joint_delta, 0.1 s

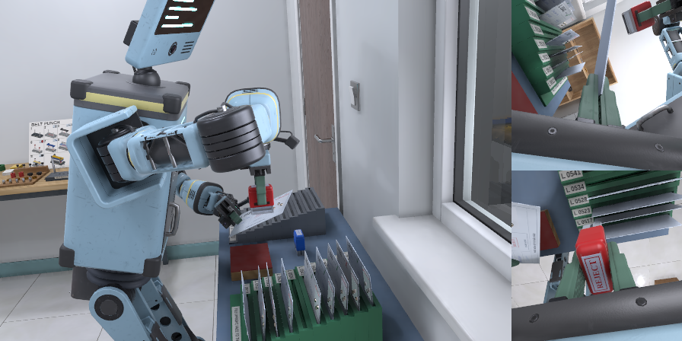R joints 121 50 -95 136 103 -87 -96, 311 -181 300, 0 2 -100, 3 -100 -2, 26. L joints 3 44 -39 121 -41 32 -60, 252 47 151, 21 -97 11, -58 -3 82, 0. Torso joints 489. Base. Camera 260 -1280 681, 4 96 -27, 99 -6 -8

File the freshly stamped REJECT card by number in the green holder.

R535571531489552446439474 L607511447495443503544500
